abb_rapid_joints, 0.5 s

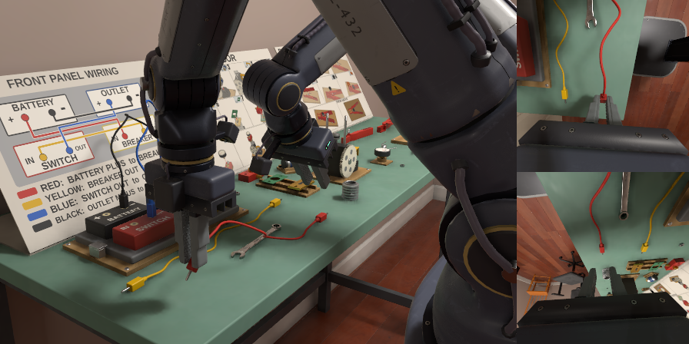R joints -12 51 23 98 -61 89 -22, 433 -132 89, 0 -61 -79, 100 0 0, 24. L joints 5 30 14 110 -35 49 -58, 432 186 72, 0 -2 -100, -100 0 0, 11. Torso joints 525. Base. Camera 16 619 374, 56 -77 -30, -81 -58 0
T_ROB_R: MoveAbsJ [-12.4,50.5,23.4,98.3,-61.2,89.3,-21.5], vmax, fine, tool0;
T_ROB_R: g_MoveTo 23.8;
T_ROB_L: MoveAbsJ [5.4,29.6,13.8,109.6,-34.8,49.3,-58.1], vmax, fine, tool0;
T_ROB_L: g_MoveTo 10.8;
Set_torso [524.7];
Set_base [0.0,0.0,0.0];

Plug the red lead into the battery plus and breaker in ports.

T_ROB_R: MoveAbsJ [-17.3,56.8,20.5,94.6,-62.5,94.2,-18.9], vmax, fine, tool0;
T_ROB_L: MoveAbsJ [14.4,27.8,19.2,109.1,-24.5,47.3,-69.9], vmax, fine, tool0;
T_ROB_L: g_MoveTo 0.0;
Set_base [0.0,0.1,0.0];
